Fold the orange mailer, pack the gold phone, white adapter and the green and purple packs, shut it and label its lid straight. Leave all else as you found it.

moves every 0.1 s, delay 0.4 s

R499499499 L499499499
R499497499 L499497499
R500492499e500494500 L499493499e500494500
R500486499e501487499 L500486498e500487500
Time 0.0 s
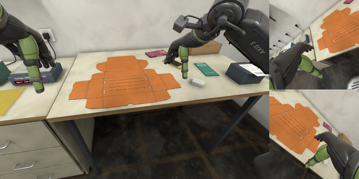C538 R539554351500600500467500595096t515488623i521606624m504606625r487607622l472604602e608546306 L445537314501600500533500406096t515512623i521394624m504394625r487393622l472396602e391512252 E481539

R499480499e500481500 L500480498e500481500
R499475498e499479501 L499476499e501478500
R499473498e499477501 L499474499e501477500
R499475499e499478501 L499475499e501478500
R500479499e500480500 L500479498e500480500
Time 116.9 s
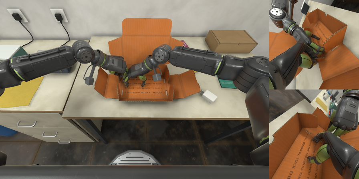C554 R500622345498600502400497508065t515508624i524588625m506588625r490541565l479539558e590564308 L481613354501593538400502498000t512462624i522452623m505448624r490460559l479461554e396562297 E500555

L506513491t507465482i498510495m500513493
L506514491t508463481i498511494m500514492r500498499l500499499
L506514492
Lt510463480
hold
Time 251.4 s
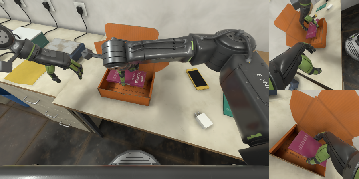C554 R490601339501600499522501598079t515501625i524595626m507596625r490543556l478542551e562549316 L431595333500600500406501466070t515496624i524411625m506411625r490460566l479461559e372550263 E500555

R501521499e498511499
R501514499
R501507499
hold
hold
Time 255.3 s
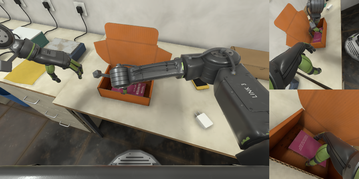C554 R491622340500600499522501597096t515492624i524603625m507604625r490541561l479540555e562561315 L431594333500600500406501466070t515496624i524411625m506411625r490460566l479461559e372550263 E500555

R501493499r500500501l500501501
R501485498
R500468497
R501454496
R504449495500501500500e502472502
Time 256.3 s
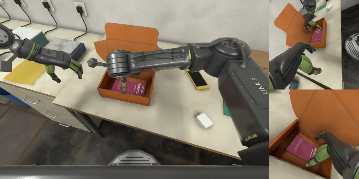C554 R492605339500600500523500597096t515491624i524603625m507603625r490540566l479539559e564552316 L431594332500600500406501466070t515496624i524411625m506411625r490460566l479461559e372550263 E500555

R552500483500516500500e532476487
R551499484500515500500e532480485
R551499487500515500500e533485483
R550499491500515500500
R548500498499515499500
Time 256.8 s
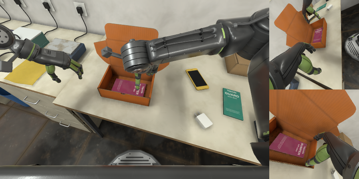C554 R510596332500600500541500591094t515492624i524602625m507602625r490540566l479539559e576534313 L431595333500600500406501466070t515496624i524411625m506411625r490460566l479461559e372550263 E500555

R547499504499515499500
R545499511500515500500
R543499517501515500500e522502484
R541500524500516499500
R540499530500515499500
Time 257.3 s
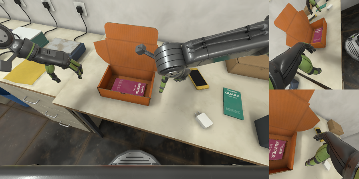C554 R537596328500600500565500576094t515492624i524602625m507602625r490540566l479539559e595528304 L431594333500600500406501466070t515496624i524411625m506411625r490460566l479461559e372550263 E500555

R539500534500515500500
R538499536501515500500
R538499537501515499500
R538499537501515499500e495502505
R537499537501515500500e491501508
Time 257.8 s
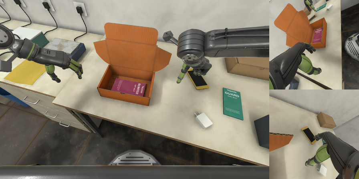C554 R559596339500600500583500555094t515492624i524602625m507602625r490540566l479539559e607531296 L431594333500600500406501466070t515496624i524411625m506411625r490460566l479461559e371550263 E500555

R534498534501514500500
R521499521
R507499507501503499500
hold
hold
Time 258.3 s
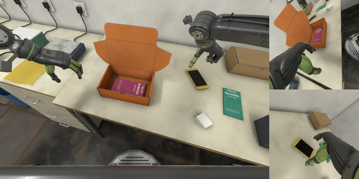C554 R581596362500600500596500527094t515492624i524602625m507602625r490540566l479539559e605533298 L431594333500600500406500466070t515496624i524411625m506411625r490460566l479461559e371550263 E500555

hold
hold
hold
R500500499
hold
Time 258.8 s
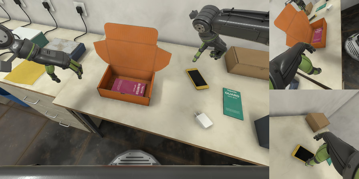C554 R584596366501600500598499522094t515492624i524602625m507602625r490540566l479539559e604534299 L431594332500600500406500466070t515496624i524411625m506411625r490460566l479461559e371550262 E500555

hold
R500499499
hold
B497501500
B490503501
B484505502
B486504502
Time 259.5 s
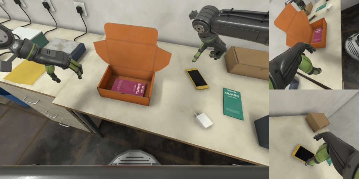C554 R584596366501600500598499522094t515492624i524602625m507602625r490540566l479539559e604534299 L431594332500600500406500466070t515496624i524411625m506411625r490460566l479461559e371550262 E500555

hold
hold
hold
hold
hold
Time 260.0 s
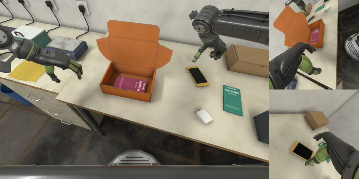C554 R584595366501600501598499522094t515492624i524602625m507602625r490540566l479539559e605534300 L431594333501600501406501466070t515496624i524411625m506411625r490460566l479461559e372550264 E500555

hold
hold
hold
hold
hold
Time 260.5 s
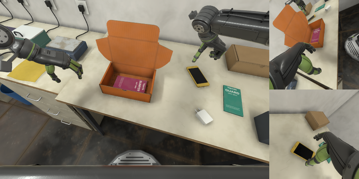C554 R584596366501600500598499522094t515492624i524602625m507602625r490540566l479539559e604534298 L431594332500600500406500466070t515496624i524411625m506411625r490460566l479461559e371550262 E500555

R503521496500502500500
R506542493500504500500
R506550494500504500500
R504544497e496519505
R502533498
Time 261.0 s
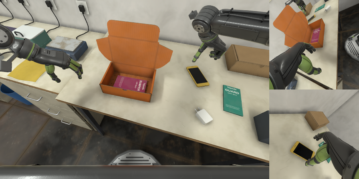C554 R584599366501600500598499521094t515492624i524602625m507602625r490540566l479539559e604535299 L431594333500600500406500466070t515496624i524411625m506411625r490460566l479461559e371550262 E500555

R501520498
R500508499
hold
hold
hold
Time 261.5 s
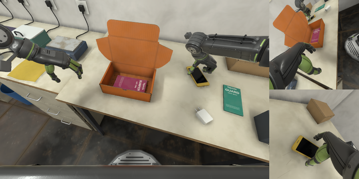C554 R586619364500600500599500517094t515492624i524602625m507602625r490540566l479539559e603544301 L431594332500600500406500466070t515496624i524411625m506411625r490460566l479461559e371550262 E500555

hold
hold
R501498499
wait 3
R501501499
R501503499
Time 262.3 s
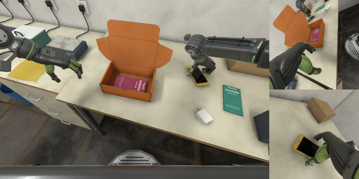C554 R586620364500600500599500517094t515492624i524602625m507602625r490540566l479539559e603545301 L431594332500600500406500466070t515496624i524411625m506411625r490460566l479461559e371550262 E500555

R500504499
R500504499
R500504499
R501504499
R501504499
R501504498
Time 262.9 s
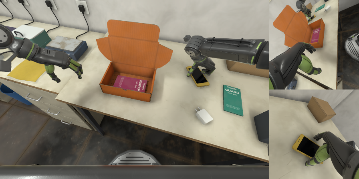C554 R586622364500600500599500517094t515492624i524602625m507602625r490540566l479539559e603546301 L431594332500600500406500466070t515496624i524411625m506411625r490460566l479461559e371550262 E500555

R500499499
hold
hold
hold
hold
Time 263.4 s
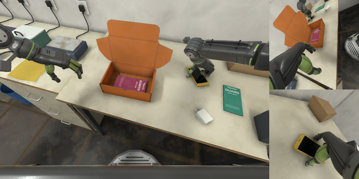C554 R586624364500600500599500517095t515492624i524602625m507602625r490540566l479539559e603547301 L431594333500600500406501466070t515496624i524411625m506411625r490460566l479461559e371550263 E500555

hold
Ri500499500m500498500
R501499498t500506501i500494500m500494500
R501498498
R500498499t500506500i500495500m500495500
Rt500505501i500499501
R500503499t500512501i500495501m500494500r500500498l500500498
R501505499t500512501i500494501m500493500r500500497l500500497
R501506498t501518500i500492500m500492500
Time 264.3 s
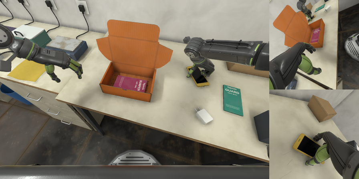C554 R586623364500600500599500517086t515496625i523597625m507597625r490540566l479539559e603547301 L431594332500600500406500466070t515496624i524411625m506411625r490460566l479461559e371550263 E500555

Rt501518500i500494500m500493500r500500497l501501497
Rt501519500i500493500m500493500r500500497
Rt501518499i500493499m500492499l501501498
Rt501518499i500492500r500500497l500500498
Rt501519499m499492499l500500498
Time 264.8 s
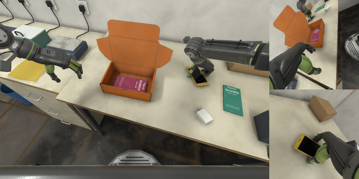C554 R586623365499600501598501517071t514503625i523590626m507589625r491540563l479539556e603547302 L431594333501600500406501466070t515496624i524411625m506411625r490460566l479461559e372550263 E500555

Rt501520499i499492500m499491499r499500497l500500498
Rr499501498l500501498
R503505498
R502500498
R502492498m500492499r500501499l500501499
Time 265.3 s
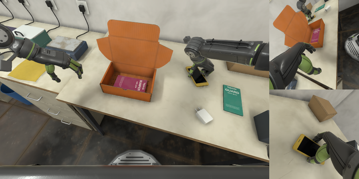C554 R586623365499600501599501517067t515505625i524587626m507587625r491540559l479540553e603547302 L431594333500600500406501466070t515496624i524411625m506411625r490460566l479461559e372550263 E500555

R501472498
R499453499
R497446497i500492500r500501499e503474495
R494451494500498500500e503475494
R485465487500493500500
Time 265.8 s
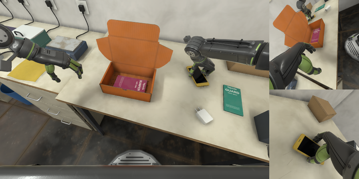C555 R586619364500600500599500517067t515505625i523587626m506587625r490541557l478542551e603545300 L431594332500600500406500466070t515496624i524411625m506411625r490460566l479461559e371550262 E500555

R476479479499489500500
R469490472499485500500
R464496468500482500500
R462499465500481500500e500494498
R461499466499482500500
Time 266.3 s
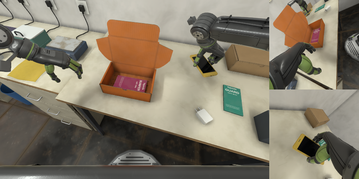C554 R581599360501600500597499524067t515505625i523587626m506587625r490542556l478542551e606535297 L431594332500600500406501466070t515496624i524411625m506411625r490460566l479461559e371550262 E500555

R461500468499482500500
R460500471499482500500
R459500476499482501500
R458499481499483501500t500520499r500501500e479494514
R456499487500484500500
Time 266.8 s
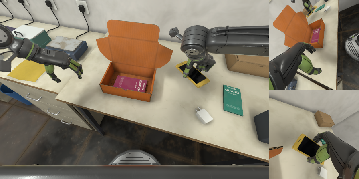C554 R562597343501600500584499554067t515505625i523587626m506587625r490542556l478542551e607532296 L431594333500600500406500466070t515496624i524411625m506411625r490460566l479461559e371550263 E500555

R455499493500485500500
R454500500499485500500
R453500506499486500500
R452499511500486501500e463498515
R451499514500486501500e462498513
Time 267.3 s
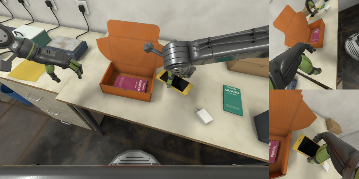C554 R539598332502600500563499578067t514505625i523587626m506587625r490543556l478542551e598530302 L431594333500600500406500466070t515496624i524411625m506411625r490460566l479461559e371550263 E500555

R451499515500487500500e462502512
R451500515500487500500e462504510
R451499516500487501500e463503507
R455498515501488501500e466504505
R473498509501492501500e479504503
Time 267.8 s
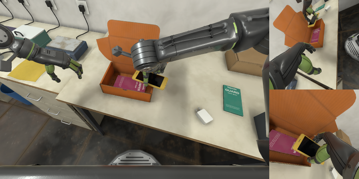C554 R513598337502600499541500591067t514505625i523587626m506587625r490543556l478542551e579530311 L431594333500600500406500466070t515496624i524411625m506411625r490460566l479461559e372550263 E500555

Re493502501
R502499499
hold
R501498499
hold
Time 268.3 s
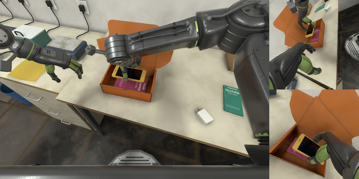C554 R492599343502600500522500597067t514505625i523587626m506587625r490543556l478542551e562532314 L431594332501600500406501466070t515496624i524411625m506411625r490460566l479461559e372550262 E500555

R501507500
R504521502
R505531503
R504531502e496515502
R502528501e494514502
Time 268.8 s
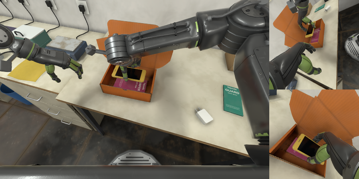C554 R492599344501600500523500597067t514505625i523587626m506587625r490543556l478542551e561532314 L431594332500600500406501466070t515496624i524411625m506411625r490460566l479461559e372550263 E500555

R502524500
R502520499
R502516499
R501509499
R501504499500499499500
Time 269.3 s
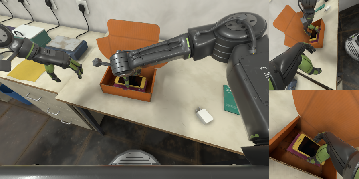C554 R493616345501600500523500597067t514505625i523587626m506587625r490543556l478542551e560542316 L431594333500600500406501466070t515496624i524411625m506411625r490460566l479461559e372550263 E500555

hold
hold
R502504498500500500500
R502506498
R502508499
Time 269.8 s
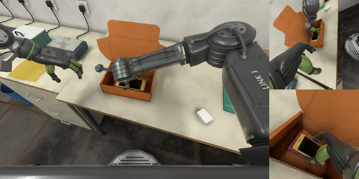C554 R493620346502600500522499598067t514505625i523587626m506587625r490543556l478542551e560545317 L431594333500600500406501466070t515496624i524411625m506411625r490460566l479461559e372550263 E500555

R501498499500500500500
hold
hold
hold
hold
hold
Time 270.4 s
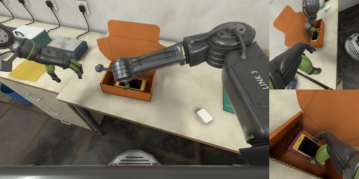C554 R493620346501600500523499597067t514505625i523587626m506587625r490543556l478542551e560545317 L431594333500600500406501466070t515496624i524411625m506411625r490460566l479461559e372550263 E500555

R501500498500500500500t501512500i500495500m500494500
Rt500502500i500499500m500499500
Rt500498500i500502500m500502500
Rt500496500i500504500m500504500
Rt500492500i500507500m500508500r500499501l500499501
Rt501492500i500507500m500509500r500498504
Rt501495500m500505500l501498505
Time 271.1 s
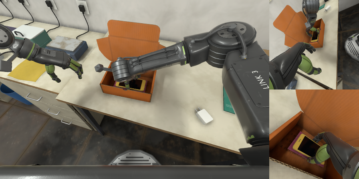C554 R493620345501600500523500597068t514505625i524588626m506589625r490543556l478542551e560545316 L431594333500600500406501466070t515496624i524411625m506411625r490460566l479461559e372550263 E500555

Rt501499500m500501500r500499507l500499504
Rl501498504
Rr500500504l500499505
Rr500500502
Rr500500502l500500502
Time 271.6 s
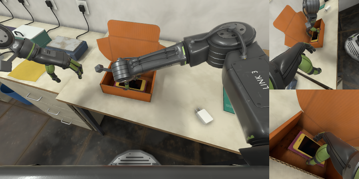C554 R493620345502600500523500597086t514496625i524597626m506598625r490541560l479540554e560545316 L431594333500600500406501466070t515496624i524411625m506411625r490460566l479461559e372550263 E500555

Rl500500501
R501497499 L501499499500497500500
R501491499 L501498499500490500500
R501480499 L502497498500484500500
R500462497 L502497498500481500500
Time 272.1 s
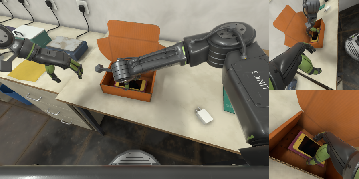C554 R493620345502600500523500597085t515497625i524597626m506597625r490541566l478539559e560545316 L431594332500600500406501466070t515496624i524411625m506411625r490460566l479461559e372550263 E500555

R502452495500499500500t500492499i500509499m500509500e507470496 L502497498500481500500
R508453492499497500500 L502497499500481501500
R518463490499494500500t500493499 L502497499500481501500
R533479487499489500500 L502497499500481500500
R545491484499484500500 L502497499500481500500
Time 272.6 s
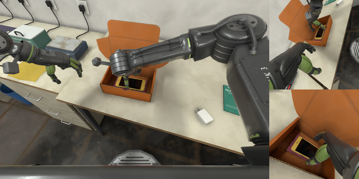C554 R493609344501600500522499597086t515496625i524597626m506597625r490541566l478539560e561540316 L431594332501600500417500445070t515496624i524411625m506411625r490460566l479461559e371549259 E500555

R551497482499482501500e564498478 L503497498500481500500
R552499482499482501500e564501471 L502497498500484500500
R552500483499482500500e566502463 L501498499500491500500
R552500486499481500500
R554500489499481500500
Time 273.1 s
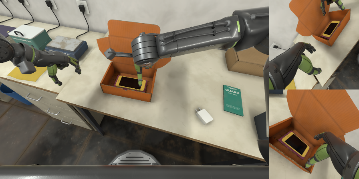C554 R508595338502600500503500600096t515488623i524604625m506606625r490541566l478539560e580530311 L432593332500600500441500420070t515496624i524411625m506411625r490460566l479461559e370549256 E500555

R555500492499482500500
R555500495499482501500
R555500497499481501500e536514441
R556500499499481500500e527514446
R555499500500480500500e518514454
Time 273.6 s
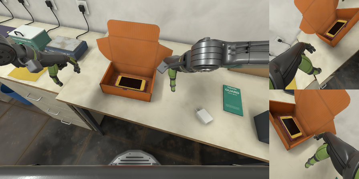C554 R539595331501600500466500594096t515488623i523604625m506606625r490541566l478539560e619535283 L432592332500600500450500413070t515496624i524411625m506411625r490460566l479461559e369549256 E500555

R555500501500480500500
R554499501500480500500
R554499500499480500500 L500499499
R554499500499480500500
R554499500500480501500
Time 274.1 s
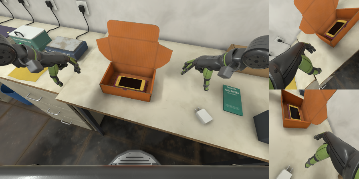C554 R568596332500600500436500577096t515488623i523604625m506606625r490541566l478539560e633543256 L432592333500600500450500413070t515496624i524411625m506411625r490460566l479461559e369549256 E500555

R553499500500481501500
R553499500500481500500
R545498501501483500500
R524498500
R506499499500497499500
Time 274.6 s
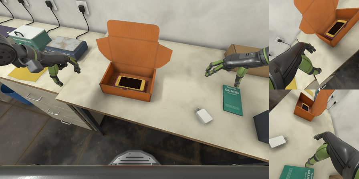C554 R595596333499600500415500553096t515488623i523604625m506606625r490541566l478539560e634546250 L432592332500600500450500413070t515496624i524411625m506411625r490460566l479461559e369549256 E500555

R499499499
hold
hold
hold
L499499498
